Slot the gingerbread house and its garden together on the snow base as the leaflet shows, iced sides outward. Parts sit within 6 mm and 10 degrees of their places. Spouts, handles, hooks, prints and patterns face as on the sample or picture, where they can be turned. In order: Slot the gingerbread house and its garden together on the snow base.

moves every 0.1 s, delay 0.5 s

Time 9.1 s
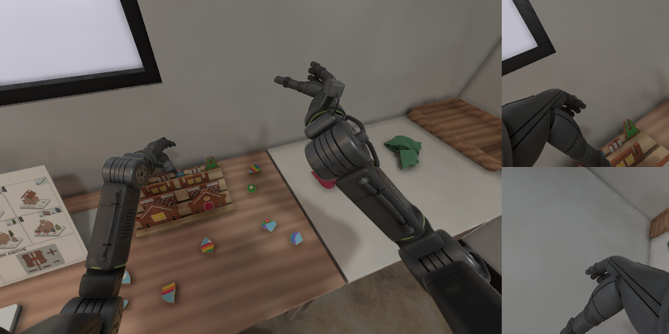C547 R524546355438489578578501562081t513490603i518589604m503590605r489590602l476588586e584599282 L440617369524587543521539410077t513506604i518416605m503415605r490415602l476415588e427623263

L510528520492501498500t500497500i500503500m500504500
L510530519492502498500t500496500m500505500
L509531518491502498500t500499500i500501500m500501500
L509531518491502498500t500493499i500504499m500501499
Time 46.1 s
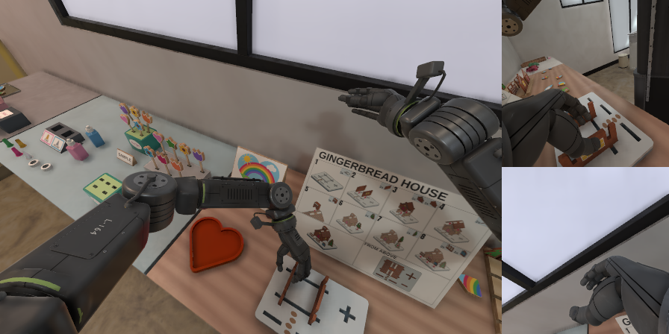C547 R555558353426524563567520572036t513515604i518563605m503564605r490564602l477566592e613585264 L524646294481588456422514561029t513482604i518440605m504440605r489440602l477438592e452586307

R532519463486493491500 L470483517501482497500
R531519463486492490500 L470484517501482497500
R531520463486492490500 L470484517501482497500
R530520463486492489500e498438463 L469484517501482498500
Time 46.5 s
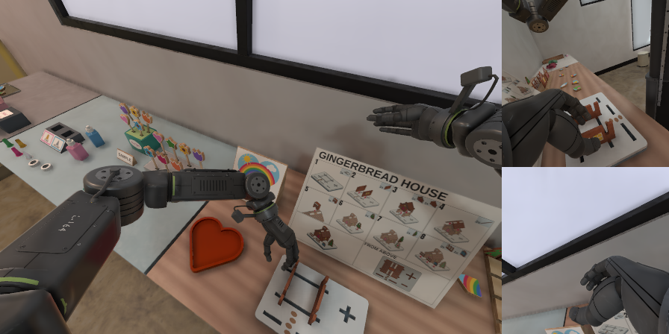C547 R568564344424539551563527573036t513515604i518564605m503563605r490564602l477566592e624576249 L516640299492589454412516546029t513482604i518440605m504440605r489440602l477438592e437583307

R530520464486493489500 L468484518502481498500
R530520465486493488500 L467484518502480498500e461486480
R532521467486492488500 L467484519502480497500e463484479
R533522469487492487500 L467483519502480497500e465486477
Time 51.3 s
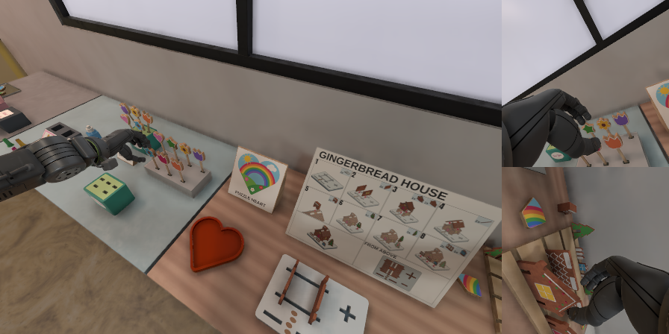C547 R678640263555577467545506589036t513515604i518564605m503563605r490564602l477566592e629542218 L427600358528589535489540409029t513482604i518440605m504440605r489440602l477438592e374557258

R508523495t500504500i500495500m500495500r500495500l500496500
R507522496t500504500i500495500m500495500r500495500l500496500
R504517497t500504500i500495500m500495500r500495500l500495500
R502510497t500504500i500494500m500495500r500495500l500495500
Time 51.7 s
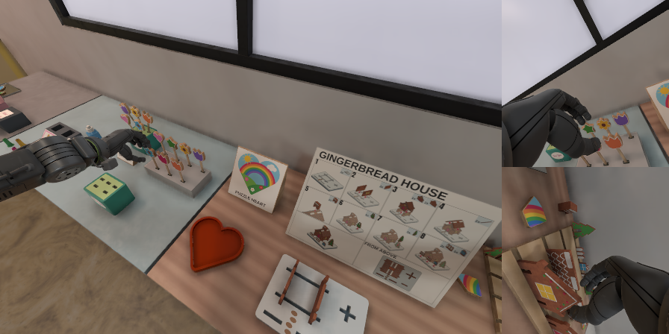C547 R678642263555577467545506589029t513518605i518560605m503560605r490561602l477563592e629542218 L427600358528589536489540409029t513482604i518440605m504440605r489440602l477438592e375557258

R500505498t500504500i500494500m500495500r500494500l500495500
R500501498t500505500i500494500m500495500r500494500l500494500
Rt500505500i500494500m500495500r500494500l500494500
Rt500505500i500494500m500495500r500494500l500494500
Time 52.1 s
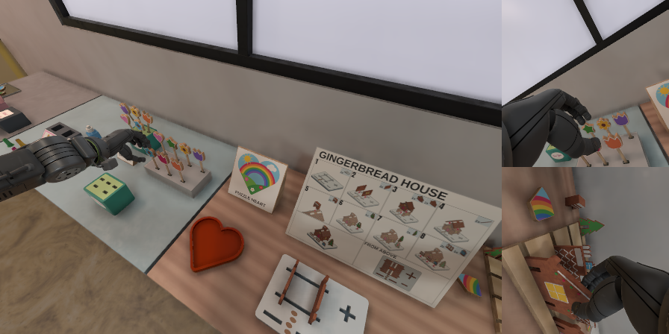C547 R681649261555577467545506589019t513523605i518554605m503554605r490555602l477558592e630548220 L427600358528589535489540409029t513482604i518440605m504440605r489440602l477438592e374557258

Rt500500499i500498499m500495500l500494500
Rt500505498i500496498m500500499r500495500l500493500
Rt501512497i499494498m500500499
Rt501517495i499492497m500500499
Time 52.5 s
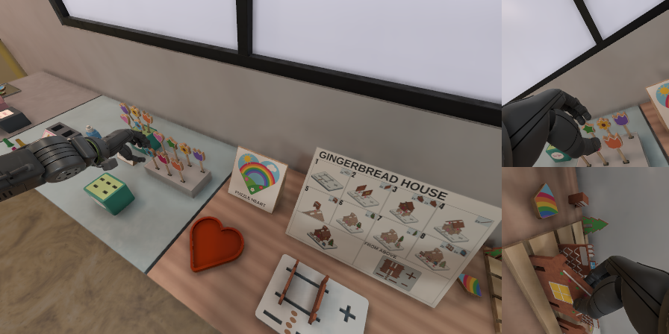C547 R681651261555577467545506589007t513528605i518547606m503548605r490547603l477551592e630551221 L427600358528589536489540409029t513482604i518440605m504440605r489440602l477438592e374557258

Rm500498499r501496498
Ri500490497m500497499r501495497l500499500
R500498499
R500496499r501496498
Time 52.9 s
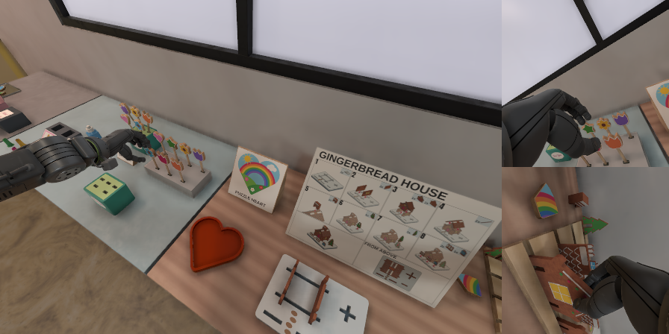C547 R681651261555577467545506589005t513528605i518545606m503545605r489542603l477543592e630551221 L427600358528589535489540409029t513482604i518440605m504440605r489440602l477438592e374557258

R500492499
R499488499
R499484499
R499482499
R500484499
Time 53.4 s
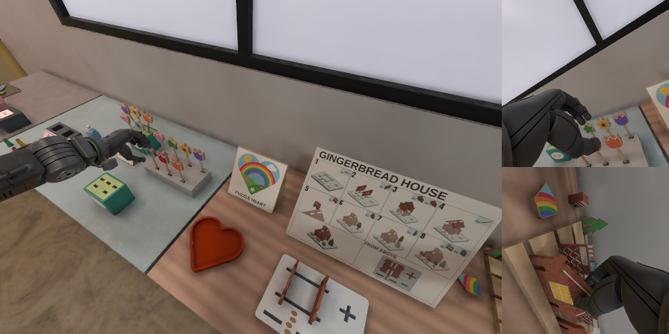C547 R681651261555577467545506589003t513529605i519545606m503544605r489542603l477541592e630551221 L427600358528589536489540409029t513482604i518440605m504440605r489440602l477438592e374557258

R499487499
hold
hold
hold
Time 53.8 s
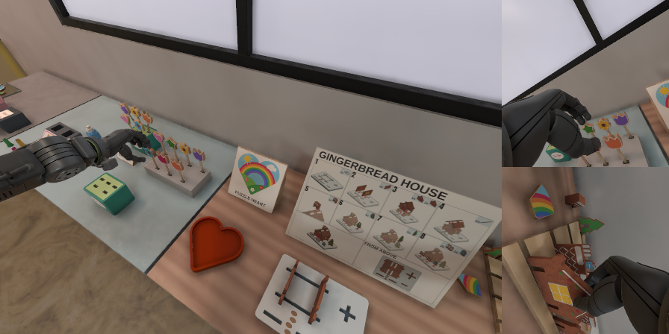C547 R681648261555577467545506589003t514529605i519545606m503544605r489541603l477541592e630548220 L427600358528589536489540409029t513482604i518440605m504440605r489440602l477438592e374557258

R500499499
hold
hold
Re500503496
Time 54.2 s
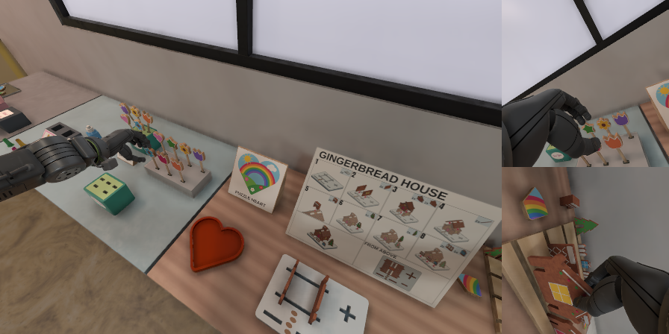C547 R681644261555577467545506589003t514529605i519545606m503544605r490541603l477541592e629544219 L427600358528589536489540409029t513482604i518440605m504440605r489440602l477438592e374557258

Re500506493
Re499507488
Re499509488
Re499511487
Re498509486
Re499510489
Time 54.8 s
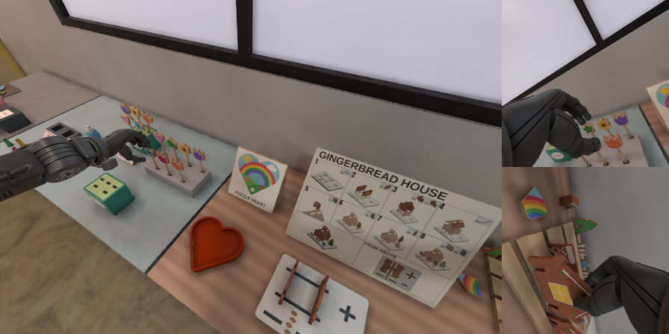C547 R682643261555577467545506589003t514529605i519545606m503544605r490541603l477541592e629545218 L427600358528589535489540409029t513482604i518440605m504440605r489440602l477438592e374557258

Re499511489
Re498512486
Re497513485
Re496515485 Le499499501
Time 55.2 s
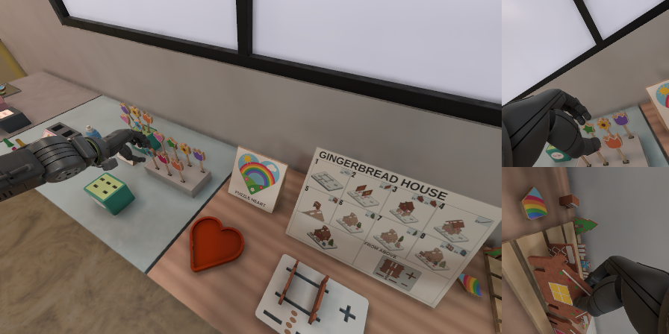C547 R681643261555577467545506589003t514529605i519545606m503544605r490541603l477541592e629547214 L427600358528589535489540409029t513482604i518440605m504440605r489440602l477438592e374557258

Rt499515495i498490496e496513489
R499499500
hold
hold
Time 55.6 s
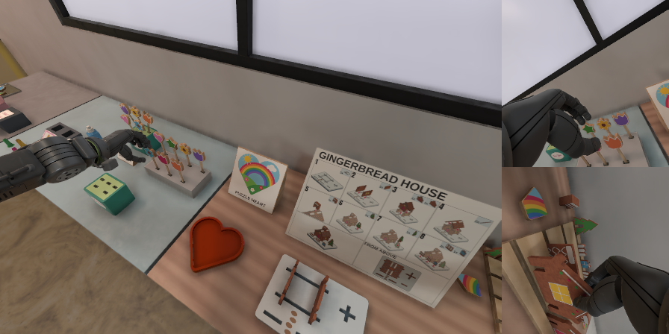C547 R682644261555577467545506589003t514529605i519545606m503544605r490541603l477541592e628551210 L427600358528589535489540409029t513482604i518440605m504440605r489440602l477438592e374557258

hold
R499495499
R499490499
R499479498
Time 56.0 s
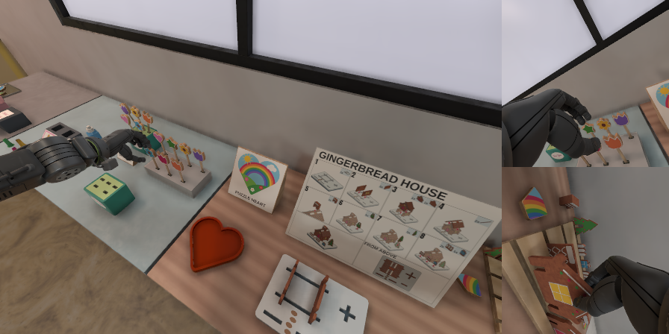C547 R681644261555577467545506589003t513529605i518545606m503544605r490541603l477541592e627555206 L427600358528589536489540409029t513482604i518440605m504440605r489440602l477438592e374556258

R500468499
R500455499
R500446499e489484475
R498441499500499500500e488484475
R497441499499497500500
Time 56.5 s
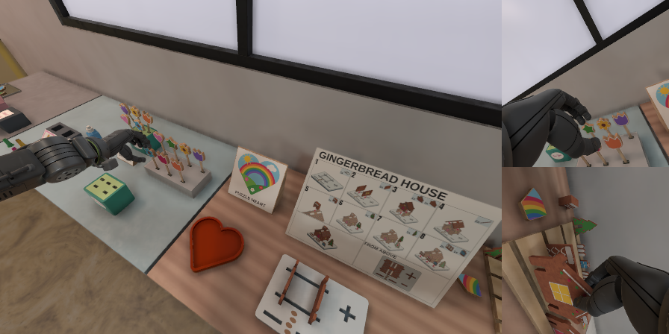C547 R681643261555577467545506589003t513529605i518545606m503544605r490541603l477541592e627555205 L427600358528589535489540409029t513482604i518440605m504440605r489440602l477438592e374556258

R494446500498493500500
R491452501496489500500
R485459502495486500500
R481465503494483500500
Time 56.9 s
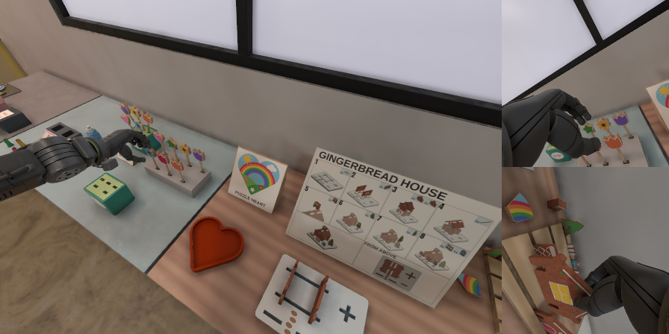C547 R681629261555577467545506589003t513529605i518545606m503544605r490541603l477541592e624550198 L427600358528589536489540409029t513482604i518440605m504440605r489440602l477438592e374556258

R476471504494482500500
R474476505494481500500
R473479506494481500500e489483491
R472482507494481500500
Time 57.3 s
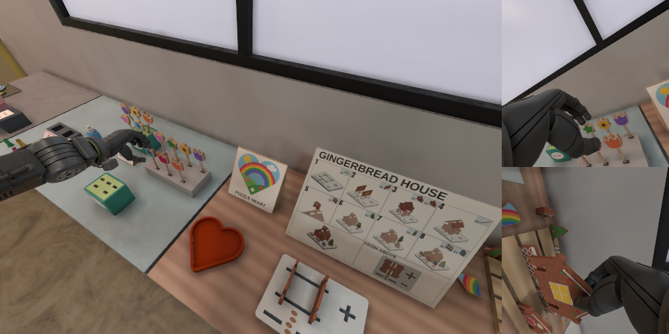C547 R680611262557576469539508592003t513529605i518545606m503544605r490541603l477541592e620543191 L427600358528589536489540409029t513482604i518440605m504440605r489440602l477438592e375556258

R472484508494481499500
R472485508494481499500
R475487510495481499500
R479488510495481499500
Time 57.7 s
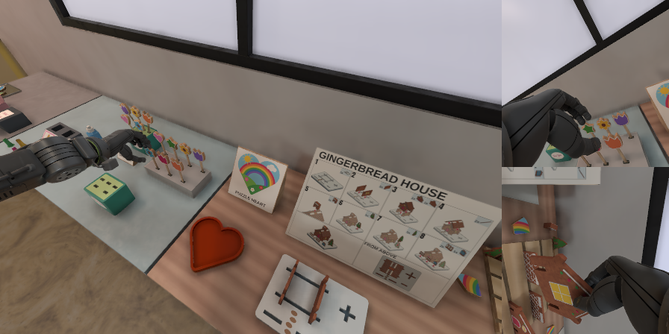C547 R673600263563574476520515597003t513529605i518545606m503544605r490541603l477541592e616535187 L427600358528589536489540409029t513482604i518440605m504440605r489440602l477438592e375556258

R482489512496480498500
R485490512496480498500
R486491513497480498500
R486492513497481498500
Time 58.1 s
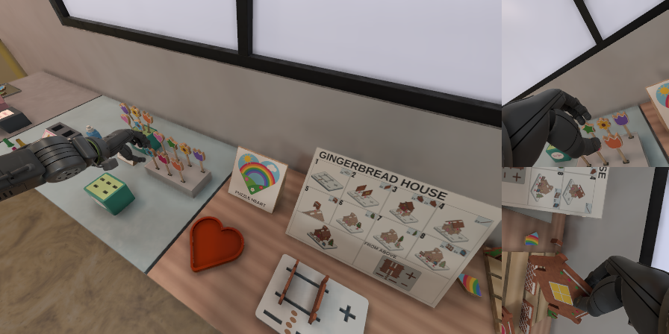C547 R663594267568572485498522598003t513529605i518545606m503544605r490541603l477541592e613530185 L427600358528589536489540409029t513482604i518440605m504440605r489440602l477438592e375556258

R486493513497482498500
R487493513498482498500t498515494
R487494513498482498500
R488494514499481498500
